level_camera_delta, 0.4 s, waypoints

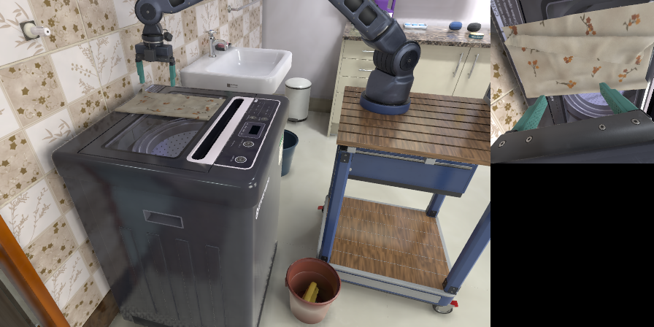R -310 364 1049, -6 100 -2, 99 6 -15, 100. Camera 1391, -1 56 83, 100 1 0

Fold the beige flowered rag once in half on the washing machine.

R515492479503511493500
